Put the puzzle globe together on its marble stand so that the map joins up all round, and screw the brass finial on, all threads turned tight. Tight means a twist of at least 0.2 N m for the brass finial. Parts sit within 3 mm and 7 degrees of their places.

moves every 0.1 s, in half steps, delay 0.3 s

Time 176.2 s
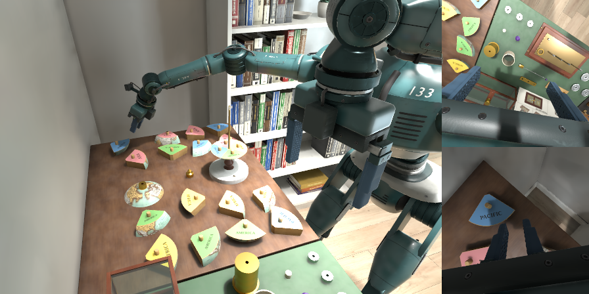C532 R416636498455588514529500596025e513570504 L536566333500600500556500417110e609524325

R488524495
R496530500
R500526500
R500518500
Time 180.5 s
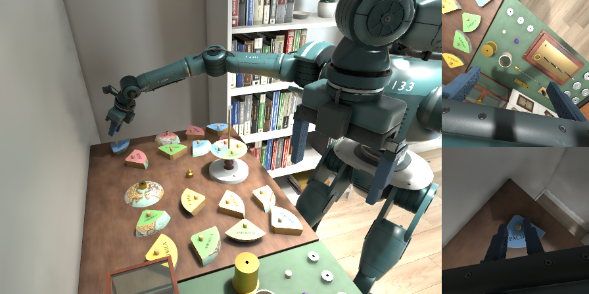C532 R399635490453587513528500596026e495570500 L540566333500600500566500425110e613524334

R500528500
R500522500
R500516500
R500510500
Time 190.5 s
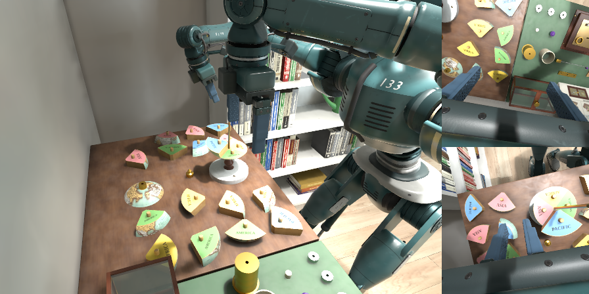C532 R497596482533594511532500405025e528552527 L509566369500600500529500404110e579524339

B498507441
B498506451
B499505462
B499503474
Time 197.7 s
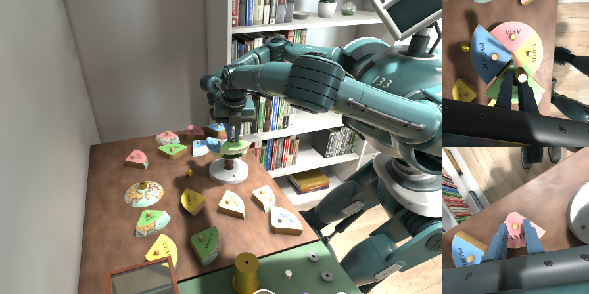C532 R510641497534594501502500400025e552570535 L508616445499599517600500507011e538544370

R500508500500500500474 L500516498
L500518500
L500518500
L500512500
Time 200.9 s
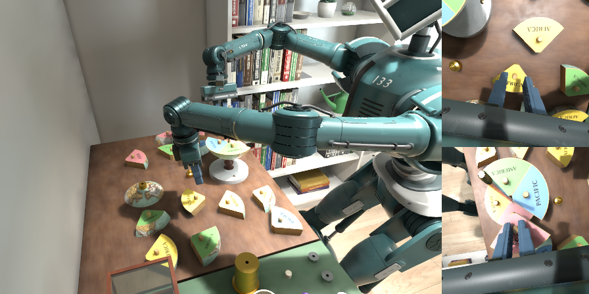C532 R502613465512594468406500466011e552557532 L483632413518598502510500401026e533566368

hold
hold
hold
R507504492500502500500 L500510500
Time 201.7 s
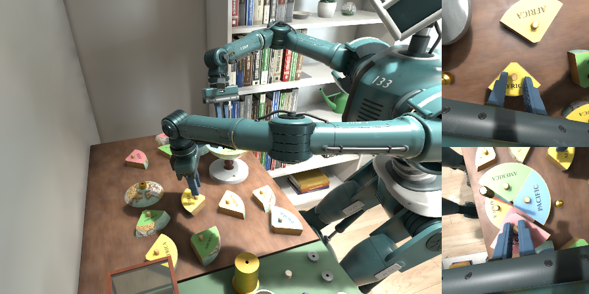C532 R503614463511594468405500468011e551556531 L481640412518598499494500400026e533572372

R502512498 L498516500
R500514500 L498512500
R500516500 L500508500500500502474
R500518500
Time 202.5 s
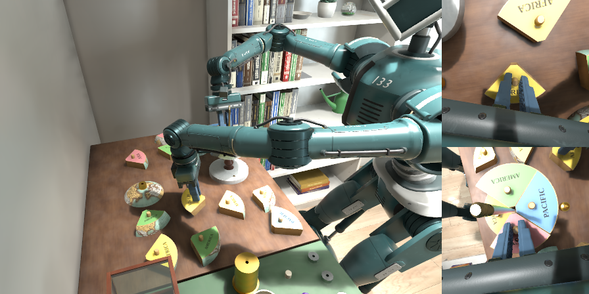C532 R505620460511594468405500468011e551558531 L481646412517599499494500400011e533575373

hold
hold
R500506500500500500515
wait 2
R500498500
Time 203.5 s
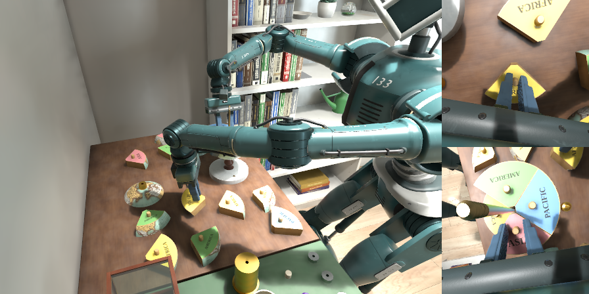C532 R505621460511594468405500468026e551559531 L481646412517598499494500400011e533575373

R460464525496530500500 L531400510500440500500e506430450
R431490535496548500500e502494500 L547410516500422498500
R411518537494566500500e496502496 L557428520500412498500
R407534531494580502500 L558442523500406498500
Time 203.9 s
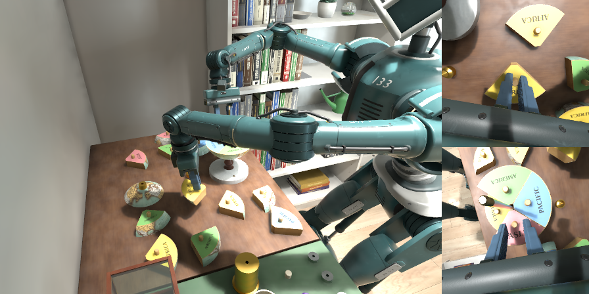C532 R503614462510594467404500473026e552556532 L483633413517599501508500400011e533568368

R412542527492588503500 L560450527500402498500
R414546525492590503500 L558456531500400498500
R416548523494590506500 L555462534500400498500
R416552521493588508500 L551466538500400498500e522440496
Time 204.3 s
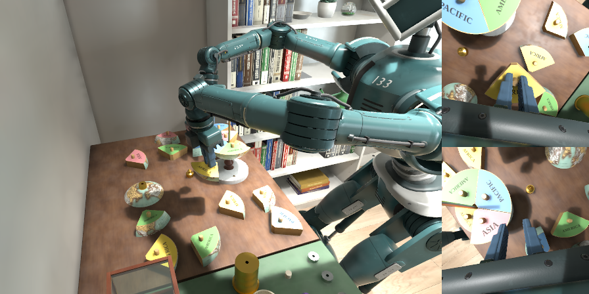C532 R487615469494592462401500517026e551556531 L493617417513599511563500423011e537554356

R418554520495580508500 L549468542500400498500
R422554518496568506500 L546470548500400498500
R435550515498552506500 L544476552498400498500
R451544510500536504500 L546478556498400500500e525432562
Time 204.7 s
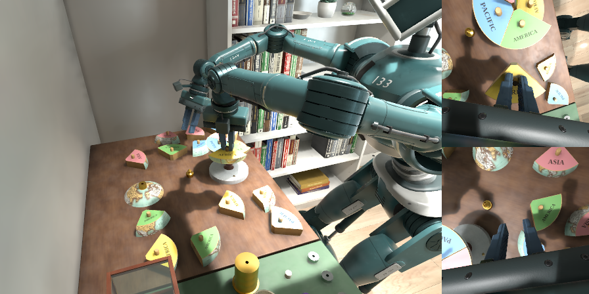C532 R469625474469590470431500572026e548558528 L505609424503598517599500483011e542544351

R471530506500520504500 L545486560498402500500e530432577
R488516503500510502500 L545492564500402500500
L541508571500402500500
L530524579500404500500
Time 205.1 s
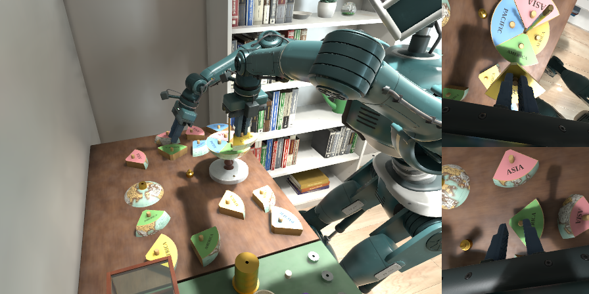C532 R455635477457589483464500593026e543563517 L514603435491599514585500552011e546530359

L510542573500416500500
L485556559502430500500
R500500498 L465554535502450500500e483544559
L457538511502472500500e471548518
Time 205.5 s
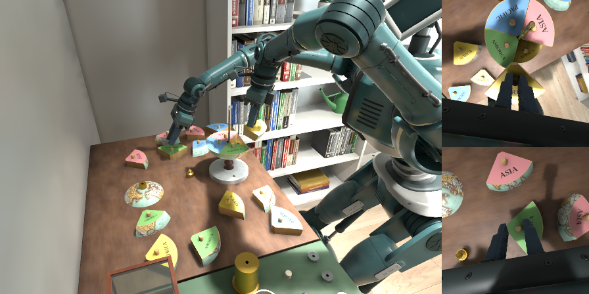C532 R453637478455588485469500595026e542564516 L522604449483598505532501595011e552521381

Re500494498 L464520495500488500500e472536494
hold
L496500498
hold
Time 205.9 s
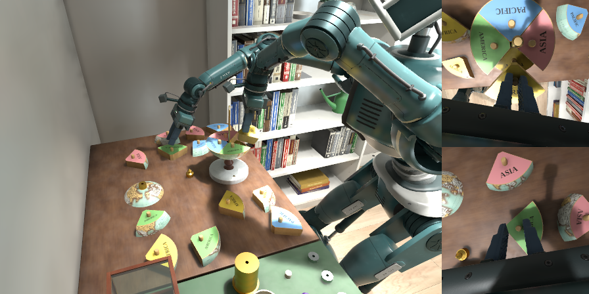C532 R453637478455588485469500595026e542564516 L517615458483598499495500600011e550528394

L500500500
R500506502 L496502500
R500516504 L490502497500500502500
R500526504 L486504497
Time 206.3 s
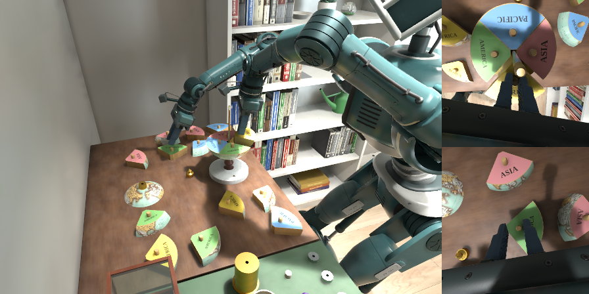C532 R453637478455588485469500595026e542563515 L515616457483598499493500600011e548530394

R498528502 L486504497500500502500e492510495
R498524502 L492506497e489514493
R500520500 L498508498e489514493
R502516500 L500514500e492514497
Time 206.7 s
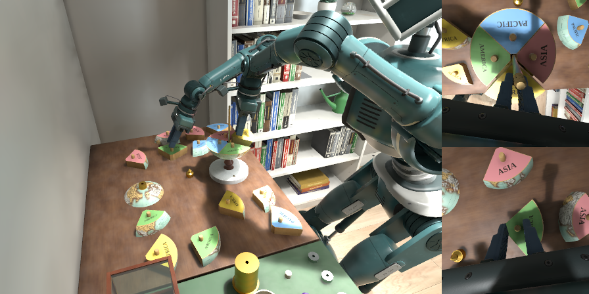C532 R453641478455588485468500595026e541565515 L513616456482598499493500600011e547531394

R500510500 L500516500e494512502
R498504500500500500474 L500518500
L502520500
L500516500
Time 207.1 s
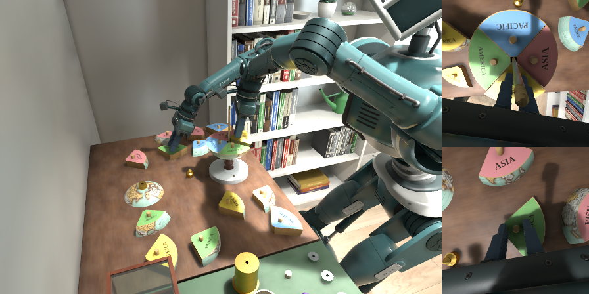C532 R453645478455588485469500595026e541568514 L512619456481598499494500600011e545534392

L500506500
hold
hold
hold
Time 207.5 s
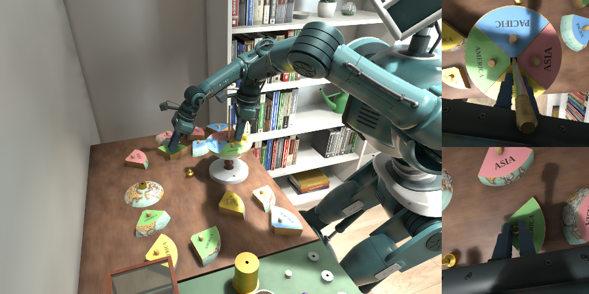C532 R453645478455588485469500595011e541568514 L512621456481598499493500600011e545536393

hold
L500506500500500500515
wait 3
R502486502 L500490500
R504462502 L502472500
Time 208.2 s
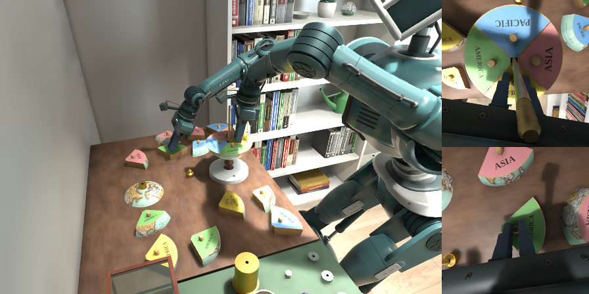C532 R453645478455588485468500595011e541568514 L512622456481598498493500600024e545536393

R519434510 L504452498
R551420520 L508440497500498500500
R580418532500498500500e556432585 L508438475500494500500
R601424538500496500500e575442598 L501442436500490500500
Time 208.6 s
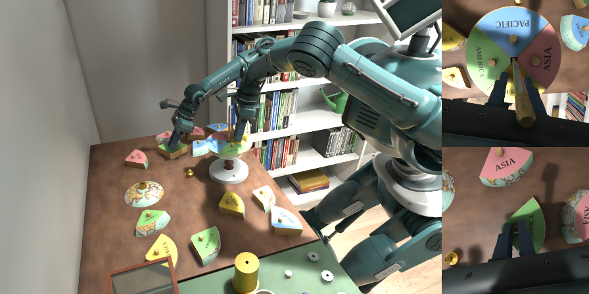C532 R453642479455588485468500595011e541566515 L512620456481598499493500600026e545535392

R609432537500484500500e585456597 L486460399500486500500
R616438531500468498500 L470488375500482500500
R611444521500448498500 L458514368500480498500
R604452508502430498500 L452526368500478498500
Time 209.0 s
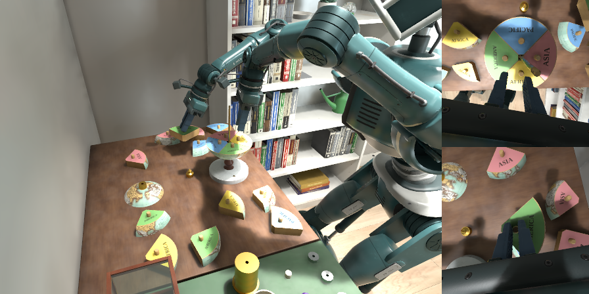C532 R468626484455588485467500595011e552553531 L513607450481598498490500599026e548527385

R595458495502416498500 L446532371498476498500
R587462485500408498500 L439536377498476500500e489546413
R580466476500404498500 L433540380500476500500e483564412
R575468466500404498500 L427544384500474500500e484574421
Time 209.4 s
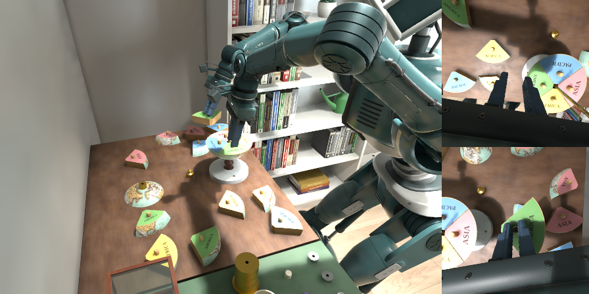C532 R491614489462588471438499578011e570551549 L506608423482598496476499597026e548525364

R569470459500402498500 L421546387500476500500e486568445
R564474455500402498500 L416548397500476500500e485568465
R556474450500404498500 L411550403500478500500e481570480
R553476444500404498500 L409554407500480500500
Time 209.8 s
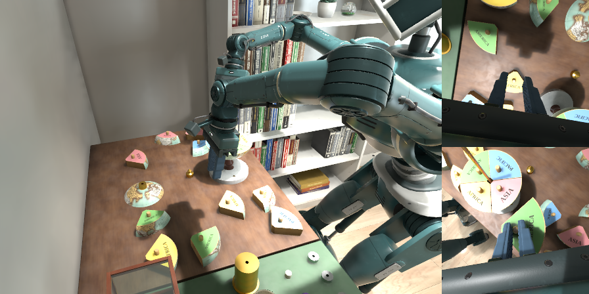C532 R508606484488588454403499523011e575554553 L492616398484598493459500591026e546537347

R549478440500404498500 L412554417500484502500
R543478435500404500500e433480429 L421552432498488502500
R538480429500404500500e432474414 L438546449498490502500
R530482424500406500500e434474400 L456540466500494502500
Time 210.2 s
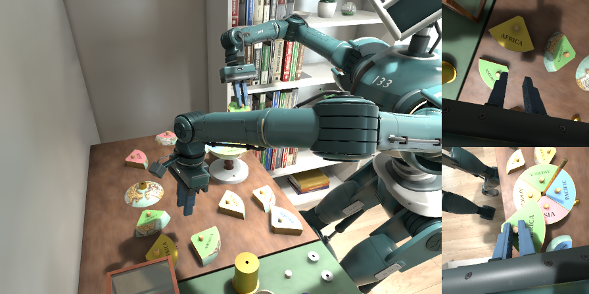C532 R521600474521588458411500455011e566552546 L475627376486599491445500583026e542552342

R517488417498406500500e433484384 L473526484
R501492414498406500500 L488512495
R476502418500410500500 L496502502
R449516428500414500500e458510350
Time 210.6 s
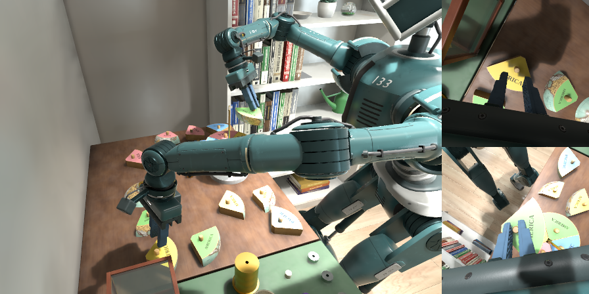C532 R528596460543588481460500408011e552548528 L462637364487599489438500579026e538563348

R434534449500424500500e474516368
R433550481500438502500
R445554510500456502500
R466546525500476502500
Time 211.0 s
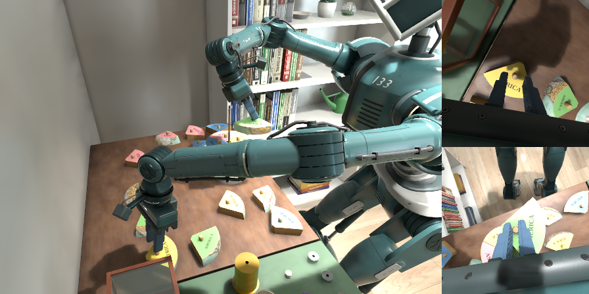C532 R524596444546588511524500403011e540548499 L460638363486598489438500579026e537565349

R482532525500490502500 L500498500500498500500
hold
hold
R500500500
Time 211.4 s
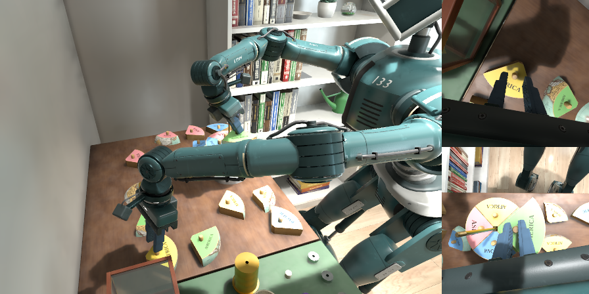C532 R513606443540588526555500416011e538554487 L460639363486598489438500579026e537565349

hold
R498502506 L500506500
R493504513 L500516500
R491506517 L500524502
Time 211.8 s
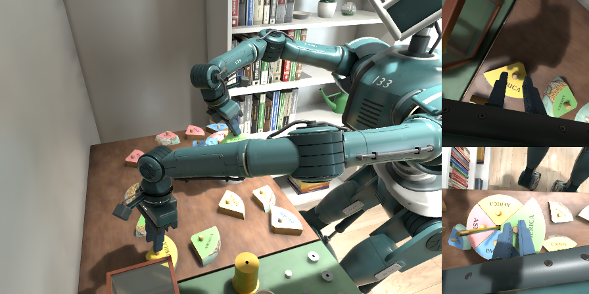C532 R512608444539588526556500417011e538555488 L460638363486598489438500578026e537565349

R493506515 L498526502
R495506508 L498524500
R498508502 L500520500
R500512500 L500516500
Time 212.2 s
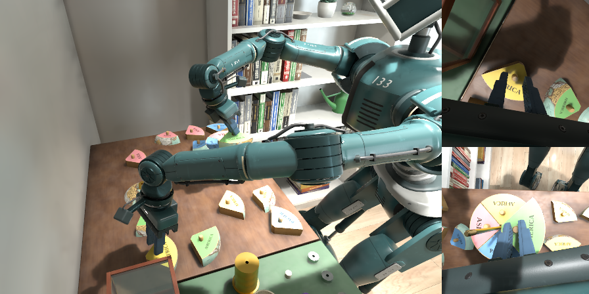C532 R511609447539588526556500417011e538555489 L460642363486598489438500578026e537566350

R502516500 L500510500
R500518500 L500506500500500500474
R500520500
R500516500
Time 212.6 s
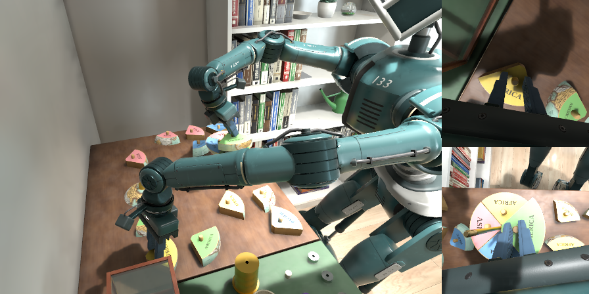C532 R510611448539588526556500417011e538556490 L460646363487598489438500578026e536569351

hold
hold
hold
hold
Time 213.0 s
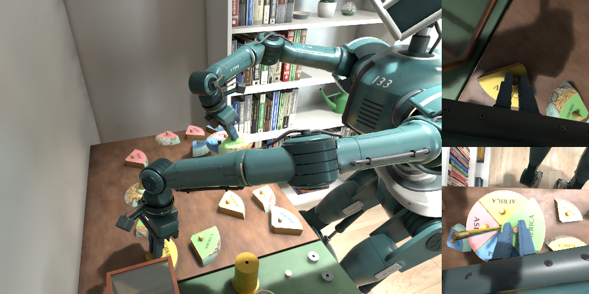C532 R510614448539588526556500417011e537558490 L460646363486598489438500578011e536570351

R500506500500500500510
R500506500500500500508
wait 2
R498488500 L500484500
R494470498 L500458500
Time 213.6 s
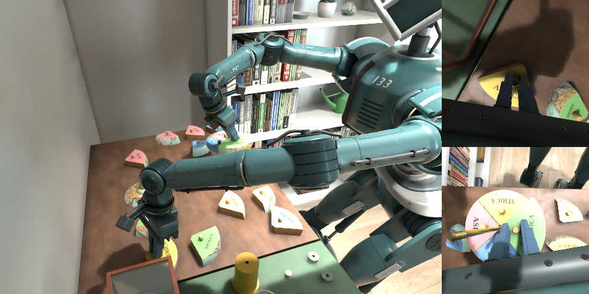C532 R510615448539588526556500417019e537558490 L460646363487598489438500578011e536570351

R499456490500502500507 L509424507
R511450483500510500500 L529400518
R540450481498522502500 L553396536500502500500
R579454486498536504500e515458563 L582410555
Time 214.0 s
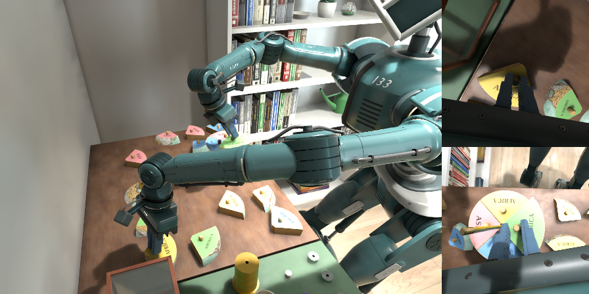C532 R510611447539588526556500417019e537557489 L460641363486598489438500578011e537568350

R595468513498550506500e524458602 L601430572500502498500
R588484559498564506500e539470641 L608444583500502498500
R557502597497574508500e556488661 L605454595500504498500
R525516616499580508500e570502656 L600458602
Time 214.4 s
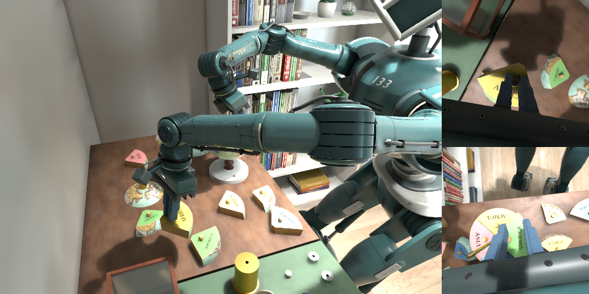C532 R521601444542589518539500408026e539551494 L473621372485598489439500579011e542552342

R497526618499584508500e578512636 L594462610500504498500
R481530615501586508500e581518617 L585464615
R467532612503588508500e577520594 L579466623500504498500
R456534605505588508500e568522574 L572468626
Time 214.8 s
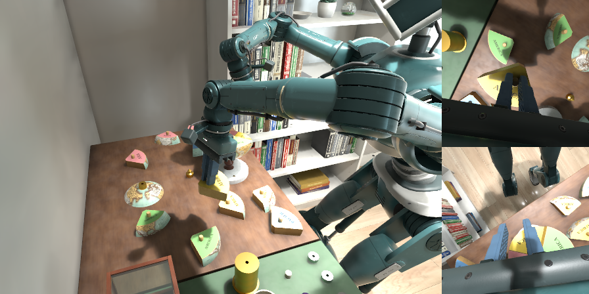C532 R531602464539592495487500401026e550547524 L494611392485598489440500580011e547540341

R446536594508586507500e556518553 L562472627500504498500
R437540587510586505500 L554476633
R426542578510586505500 L547482636
R416546570510586505500 L543488638502502500500e503496621
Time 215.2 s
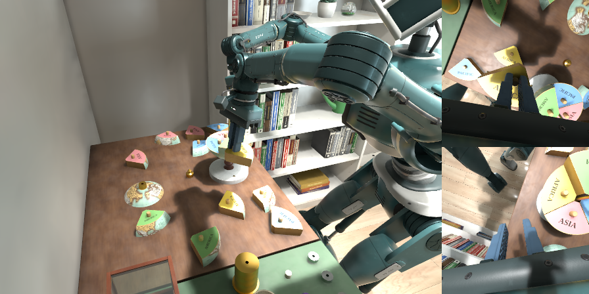C532 R523609486524594476431499428026e566551545 L509604417485598489442500582011e546532354

R409548559510584505500 L528504625502504500500
R402548548510582503500 L510524603
R394550542510578501500e447506460 L489540565
R389552535508572499500e434510445 L474542524
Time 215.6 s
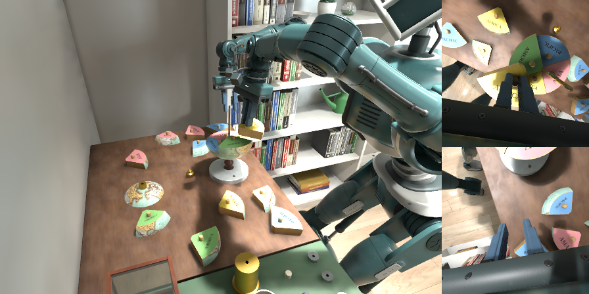C532 R507618501505596473402500482026e571555550 L519601446485598490444500583011e545530378

R392552528508564499500 L474530500
R400552520506552498500 L484514495
R421546514504538500500
R443538508504524500500
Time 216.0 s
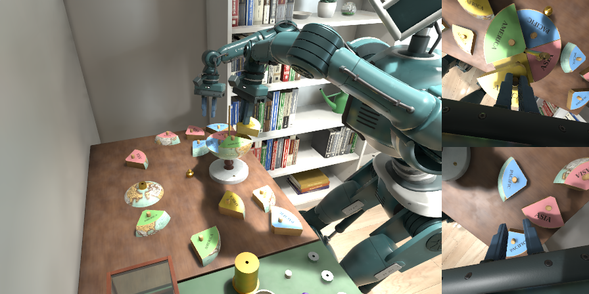C532 R485629510493598480407501537026e561557543 L516608457485598490444500583011e544536393

R466526501502514500500
R484514497
hold
hold
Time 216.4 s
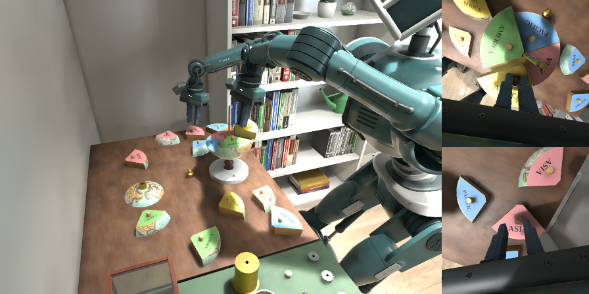C532 R470637514490598486419500559026e549565530 L515609457485598491444500583011e544537392

hold
R500510500 L492502497
R498520500 L484504495500498500500
R498526500 L484506495
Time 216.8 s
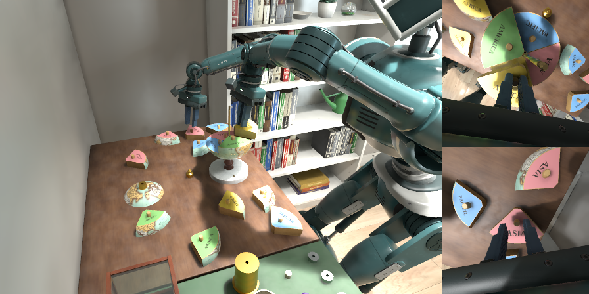C532 R469638513489598486420500560026e547567527 L515609457485598490444500583011e544537392

R498524500 L490508497
R500522500 L494508500
R500518498 L498510500
R500512500 L500514500
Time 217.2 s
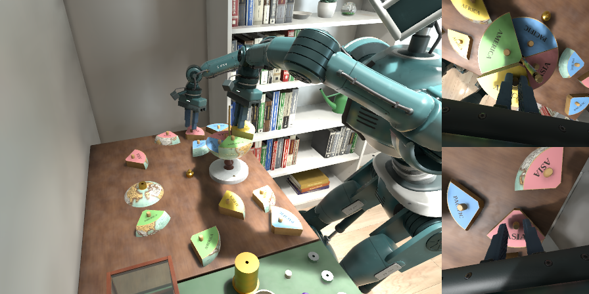C532 R469642513489598486420500560026e547569527 L513610456486598490444500583011e543538392

R500508500500500500474 L502518500
L500520500
L500518500
L500510500
